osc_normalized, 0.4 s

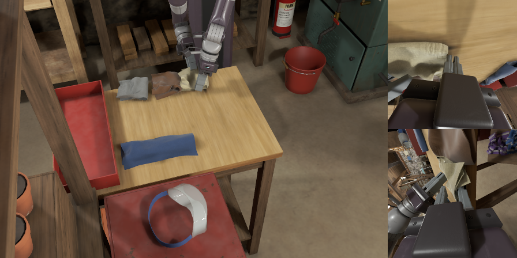R 416 -230 832, 90 0 -43, -43 0 -90, 29. L 519 -231 823, 19 -34 -92, 95 -16 26, 4. Base. Camera 1676 -502 1874, -66 14 -74, 24 97 -3

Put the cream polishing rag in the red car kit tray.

[-0.019, 0.000, -0.042, 0.000, 0.000, 0.000, 0.77, 0.000, 0.000, 0.000, 0.000, 0.000, 0.000, 0.85, 0.000, 0.000, 0.000]
